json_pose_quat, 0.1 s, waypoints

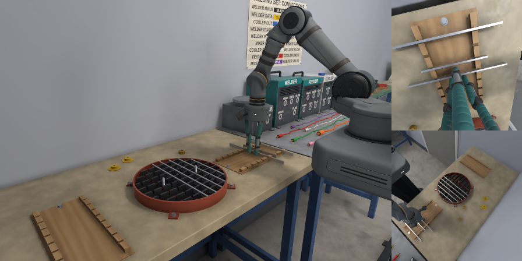R 492 -60 28, 0 0 -100, -86 -50 0, 26. Base. Camera -124 810 440, 72 -63 -30, -66 -75 -1
{"arm": {"position": [0.492, -0.060, 0.028], "rotation": [0.000, 0.867, -0.499, 0.000], "gripper": 0.026}, "base": [0.000, 0.000, 0.000]}

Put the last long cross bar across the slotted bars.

{"arm": {"position": [0.492, -0.060, 0.029], "rotation": [0.002, 0.866, -0.500, 0.005], "gripper": 0.000}}
